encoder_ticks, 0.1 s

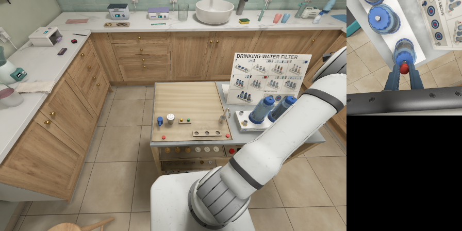R joints 58 45 57 0 78 59, 417 -579 242, 0 0 -100, 88 -47 0, 18. Torso joints 499. Base. Camera -2 142 703, 60 -6 -80, -10 -100 0
2712,2563,2692,2050,2939,2725,18,499,0,0,2048

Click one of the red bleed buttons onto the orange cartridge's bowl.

2712,2566,2704,2050,2924,2725,10,499,0,0,2048
